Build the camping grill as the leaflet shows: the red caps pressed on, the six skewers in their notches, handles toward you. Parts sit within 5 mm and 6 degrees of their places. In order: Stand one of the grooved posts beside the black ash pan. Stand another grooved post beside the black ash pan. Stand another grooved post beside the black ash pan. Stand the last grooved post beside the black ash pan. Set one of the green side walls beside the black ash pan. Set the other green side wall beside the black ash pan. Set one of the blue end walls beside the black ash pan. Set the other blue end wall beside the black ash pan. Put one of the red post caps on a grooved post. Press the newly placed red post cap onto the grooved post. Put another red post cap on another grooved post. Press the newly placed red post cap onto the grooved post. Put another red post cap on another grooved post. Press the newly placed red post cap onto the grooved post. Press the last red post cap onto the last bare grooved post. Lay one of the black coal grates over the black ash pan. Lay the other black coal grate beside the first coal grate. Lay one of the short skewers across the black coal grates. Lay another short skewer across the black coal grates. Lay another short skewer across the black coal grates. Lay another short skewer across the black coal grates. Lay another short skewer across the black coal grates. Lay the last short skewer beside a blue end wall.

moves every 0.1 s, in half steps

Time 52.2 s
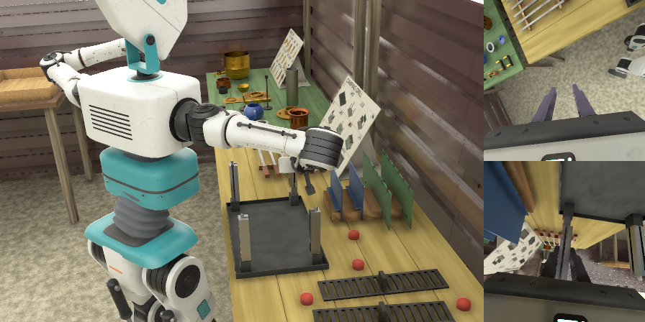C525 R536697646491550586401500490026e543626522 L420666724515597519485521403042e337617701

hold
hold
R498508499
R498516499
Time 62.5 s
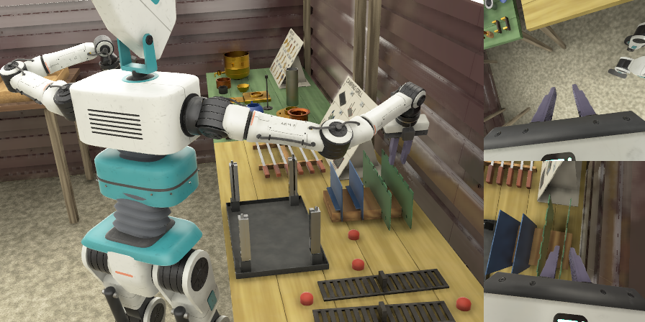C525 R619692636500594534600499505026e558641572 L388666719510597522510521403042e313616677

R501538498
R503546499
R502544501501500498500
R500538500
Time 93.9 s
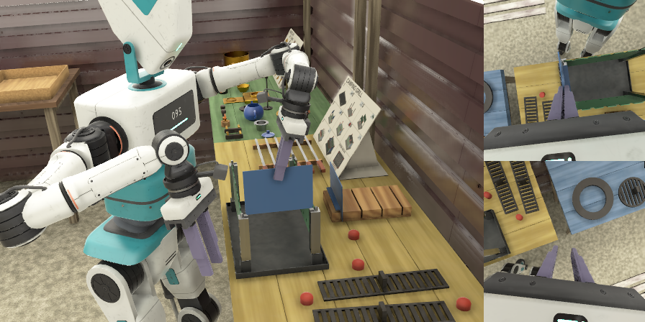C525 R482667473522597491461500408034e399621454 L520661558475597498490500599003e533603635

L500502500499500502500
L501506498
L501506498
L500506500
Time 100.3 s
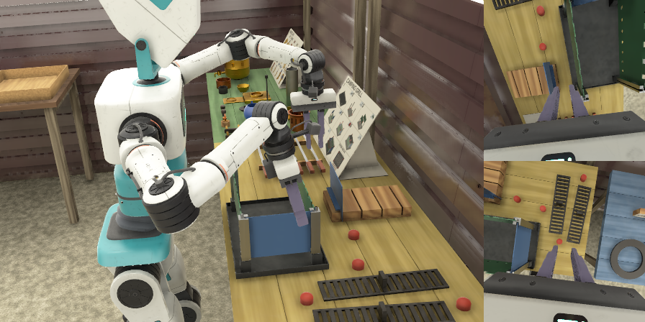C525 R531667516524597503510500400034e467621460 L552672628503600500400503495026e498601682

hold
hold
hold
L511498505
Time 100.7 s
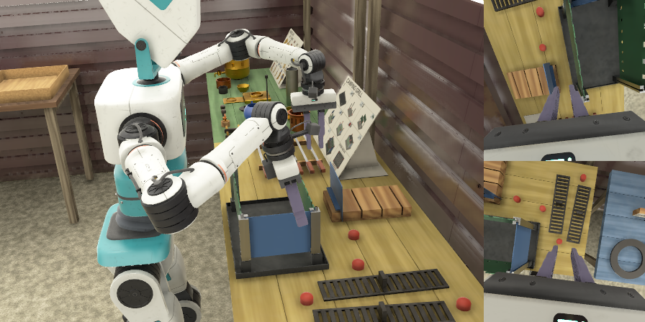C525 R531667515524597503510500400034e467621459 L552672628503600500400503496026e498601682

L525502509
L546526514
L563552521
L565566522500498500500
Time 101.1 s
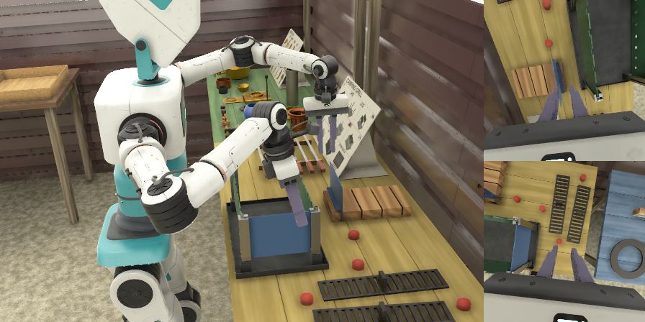C525 R531667515524597503510500400034e467621459 L563679632503600500400503495026e501606677

L557568519
L532560512
L511548505
L502528501
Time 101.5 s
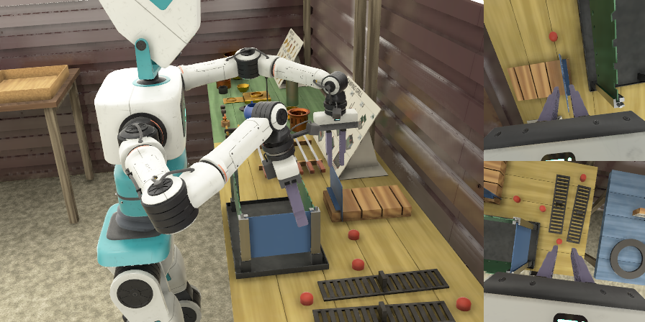C525 R531667515524597503510500400034e467621459 L569691634503600500400503495026e504615673

hold
hold
hold
L502518501
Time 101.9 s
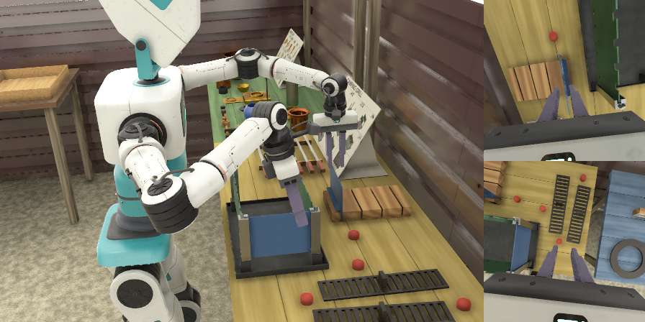C525 R531667515524597503510500400034e467621459 L570692634503600500400503495026e504615673

L504538502
L502546501499500497500
L500546500
L500540500
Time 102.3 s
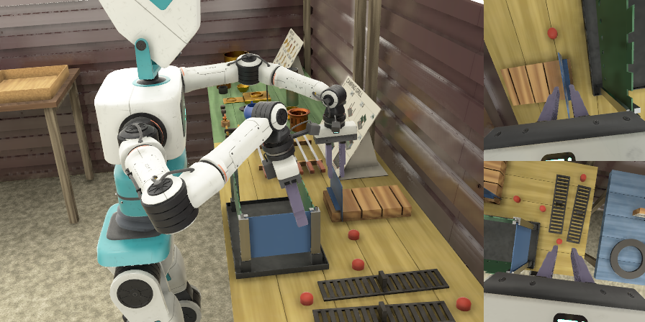C525 R531667516524597503510500400034e467621459 L570702634504600500400504495026e504620673

L500534500
L500518500
L500506500
hold
L500500500500500500474
hold
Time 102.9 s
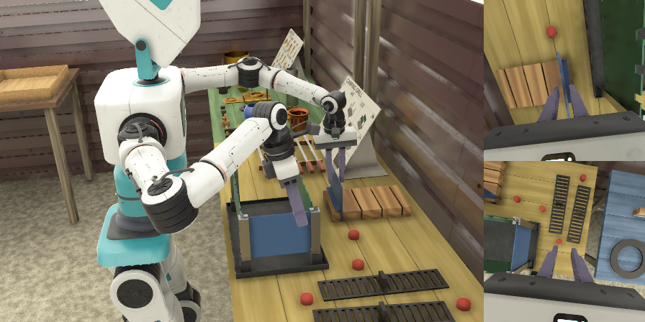C525 R531667515524597503510500400034e467621459 L570706634504600500400504495026e505622673

hold
hold
hold
hold
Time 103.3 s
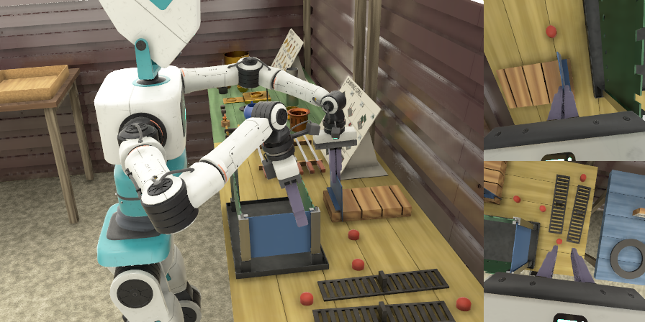C525 R531667515524597503510500400034e467621459 L570706634504600500400504495003e504622673

hold
L502500501500500500500
hold
hold
L500472500
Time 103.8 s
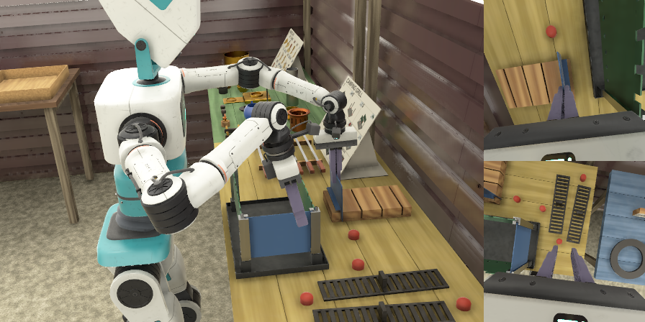C525 R531667515524597503510500400034e467621459 L570706634503600500400503495003e505622672

L500442500
L498414499500494500500
L489402500500486500500
L478396501498470499500
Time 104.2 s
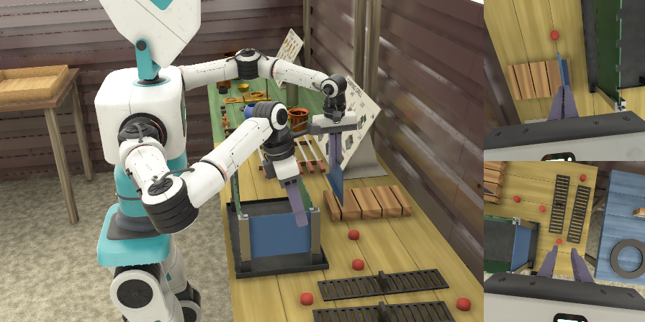C525 R531667515524597503510500400034e467621459 L569690634503600500401503489003e503614674

L465394504498452499500e478434530
L457392507497442501500e474432528
L455390508497438501500e471434526
L451396507497436501500
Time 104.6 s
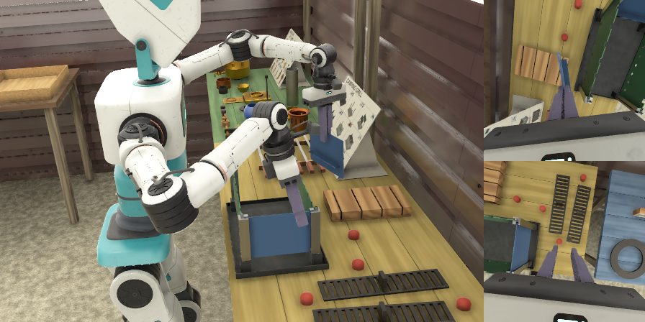C525 R531667515524597503510500400034e467621459 L560667636503600500414503449003e498600681

L442406507499436502500
L427428511499436502500
L411452513497436501500
L396476517498436504500
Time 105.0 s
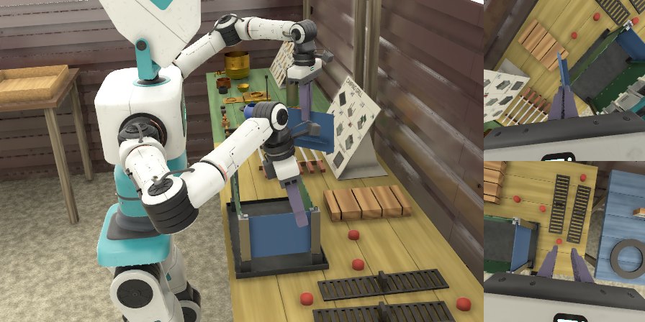C525 R531667515524597503510500400034e467621459 L547652637503600501443502418003e489590690

L387492518498436504500e441476559
L388504516499438502500e438480556
L395512515499442502500e444490547
L416522513498454504500e460500537
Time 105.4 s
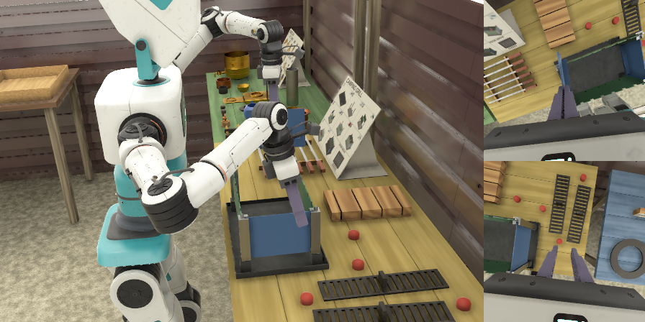C525 R531667515524597503510500400034e467621459 L520652642502600500493501400003e475586703

L443530510498468504500e473504525
L470536504501482503500
L487536501499492502500
L496520500
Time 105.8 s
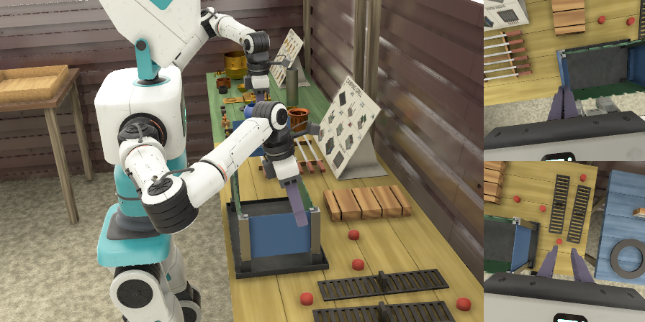C525 R531667515524597503510500400034e467621459 L512660643500600500510500401003e472588707

L500504500500500500500
hold
hold
L498496499
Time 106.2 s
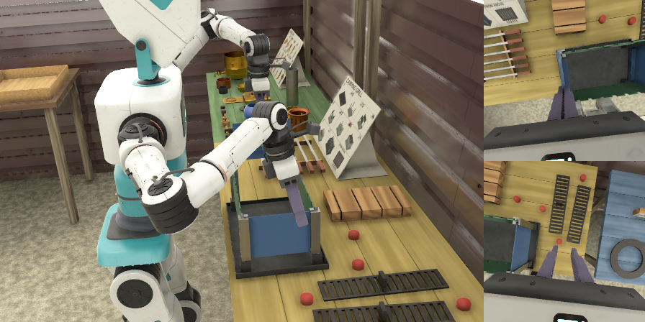C525 R531667515524597503510500400034e467621459 L512661643500600500510500401003e472588707

L498500499
L499504497
L499506497
L499506497
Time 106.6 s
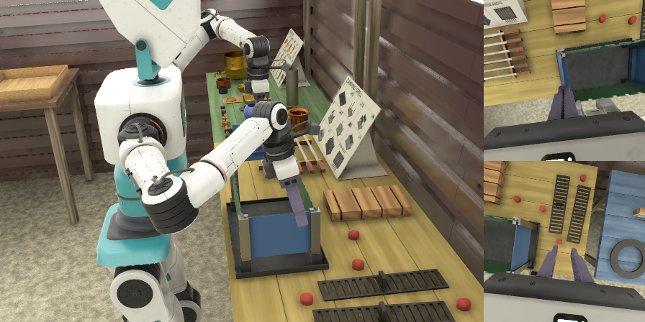C525 R531667515524597503510500400034e467621459 L511663643500600500510500401003e473589707

L501506498
L500506500
L500506500
L500504500
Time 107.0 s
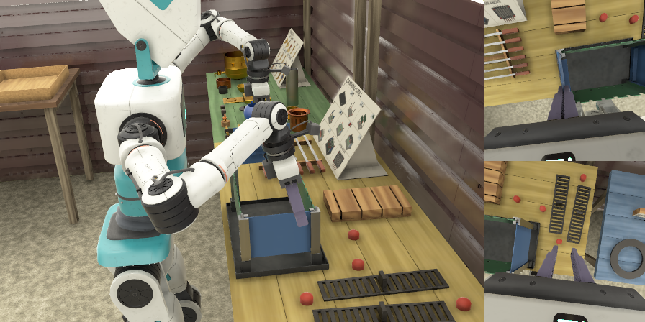C525 R531667516524597503510500400034e467621459 L512665643500600500510500401003e473590707

L498502499
L498498499
hold
hold
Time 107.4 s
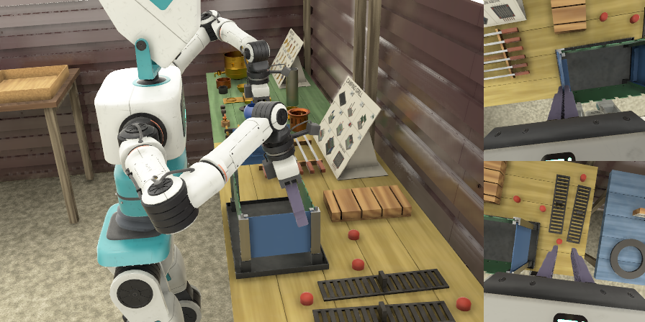C525 R531667516524597503510500400034e467621459 L511666643500600500510500401003e474590707

L500524500
L500552500
L498566499
L500570500e515522500
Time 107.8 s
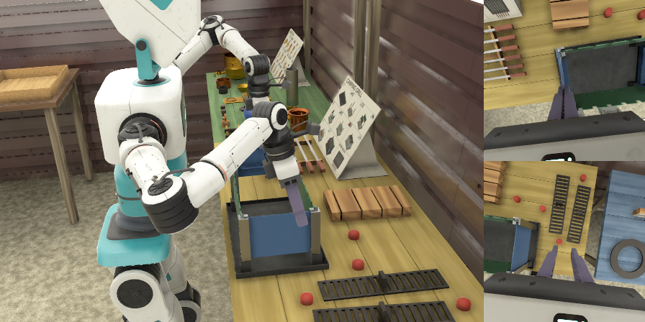C525 R531667516524597503510500400034e467621459 L512678643501600500510500401003e476594707

L498572499e519524497
L498570499e519526496
L500562500e518524495
L500548500e515522496
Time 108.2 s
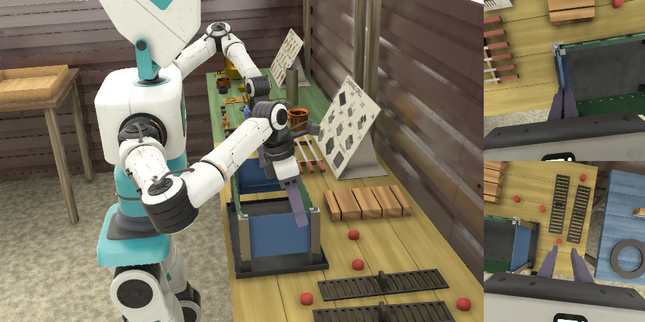C525 R531667515524597503510500400034e467621459 L512694643500600500510500401003e480600706

L500524500e507512499
Le500502500
hold
hold
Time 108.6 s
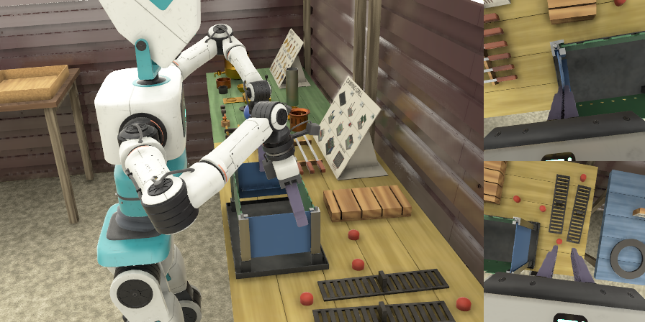C525 R531667515524597503510500400034e467621459 L512696643500600500510500401003e481601706

L498500499500500500519
hold
hold
hold
hold
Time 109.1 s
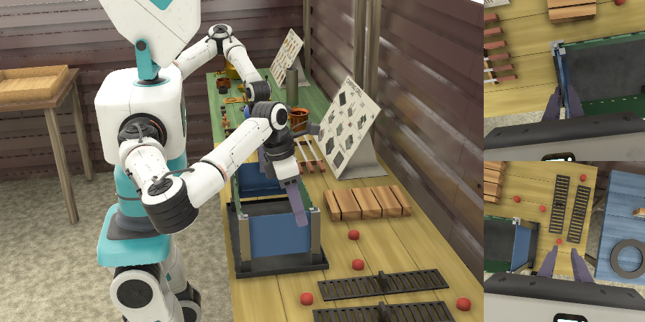C525 R531667515524597503510500400034e467621459 L511696643500600500510500400022e482601706

hold
R502500501500500500516 L502494501
R508498508499500502500 L502472501
R518500519 L501446503500498500512
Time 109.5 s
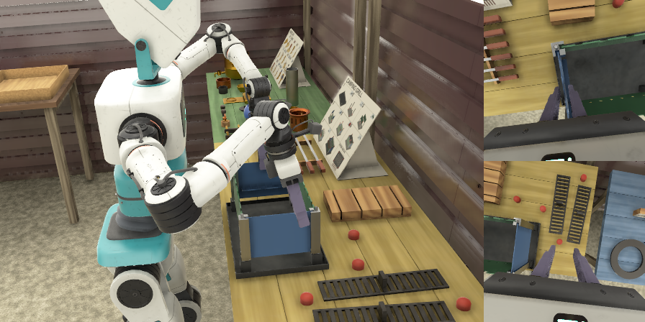C525 R532667517523597502510500400050e468621460 L512692643501600500510500401032e481600706

R536524533499500506500 L500432509500492500500
R550552546500500509500 L501430518499482497500e465470515
R558566556500500509500 L505448537499464493500
R563570561498500510500 L507466558500450491500
